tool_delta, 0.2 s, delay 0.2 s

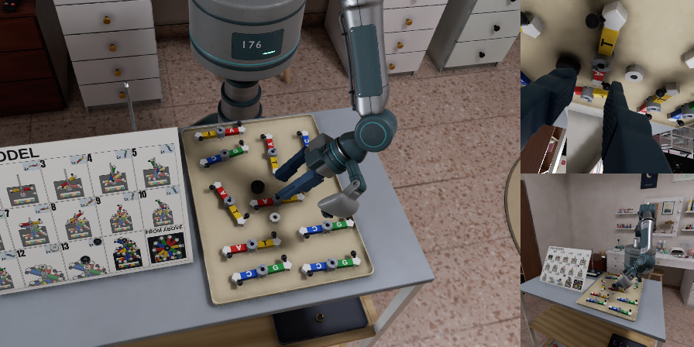R 124 896 614, -64 76 -11, 18 1 -98, 32. Base. Camera 962, 6 80 59, 100 -8 0

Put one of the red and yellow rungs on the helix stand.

R506501532499501498500
